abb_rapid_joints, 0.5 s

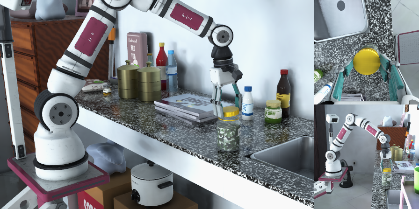R joints 10 27 -18 95 10 53 -110, 805 -213 139, 11 -5 -99, -98 18 -12, 67. Torso joints 375. Camera -159 -1174 517, 56 79 -26, 81 -58 -4
MoveAbsJ [9.5,26.8,-17.8,94.7,10.2,53.1,-109.9], vmax, fine, tool0;
g_MoveTo 66.6;
Set_torso [374.6];

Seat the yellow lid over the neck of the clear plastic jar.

MoveAbsJ [10.2,30.6,-17.6,88.8,9.7,61.4,-109.2], vmax, fine, tool0;
g_MoveTo 56.9;
